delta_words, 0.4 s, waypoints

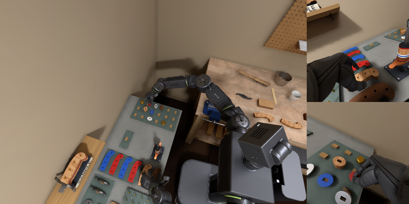R -36 1109 656, 8 92 -39, -92 22 33, 0, tips 13 31 104, 14 43 104, 5 36 62, -8 34 56, -18 33 50. L -35 1039 127, 10 92 39, 93 5 -37, 24, tips 13 -14 104, 13 -64 106, 6 -36 62, -8 -34 55, -18 -33 50. Base. Camera 1122, -1 86 51, 100 1 0

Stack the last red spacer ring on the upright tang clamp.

R left 8 down 1 tipaway 0 open 1t500500500i498508503m500500500r501500500l500500500 L right 0t500500500i500500500m500500500r500500499l500500500 B500500500
